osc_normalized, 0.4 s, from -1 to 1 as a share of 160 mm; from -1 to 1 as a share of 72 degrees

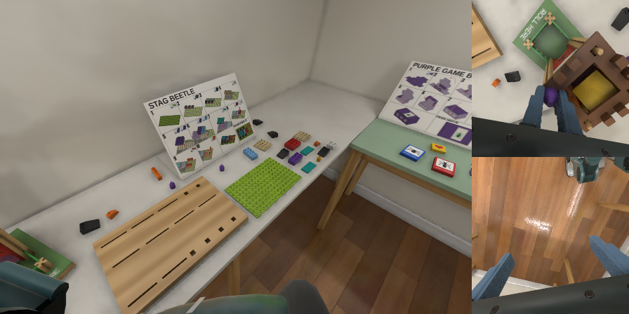R 270 -390 280, 1 1 -100, 0 100 1, 110. L 194 615 224, 1 1 -100, -37 93 0, 19. Base. Camera 109 20 583, 72 20 -66, 27 -96 0

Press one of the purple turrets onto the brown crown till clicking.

[0.000, 0.000, 0.000, 0.000, 0.000, 0.000, -1.00, -0.001, -0.001, 0.059, -0.002, -0.002, 0.000, 0.48, 0.000, 0.000, 0.000]
